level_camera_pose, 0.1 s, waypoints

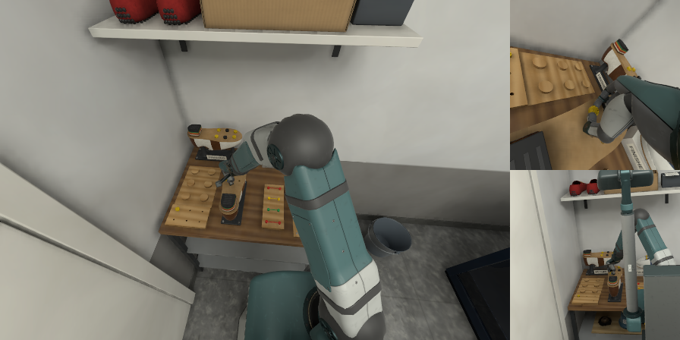R -119 684 517, 0 100 1, -50 -1 86, 6, tips 18 31 107, 18 61 108, 6 44 63. Base. Head 5 50. Camera 813, 0 77 64, 100 0 0
R470671379500600501450499586006t500500500i500500500m500500500 B500500500 E500500

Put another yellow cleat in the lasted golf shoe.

R470671379500600501449500586009t500497500i501505500m500500503 B500500499 E505500
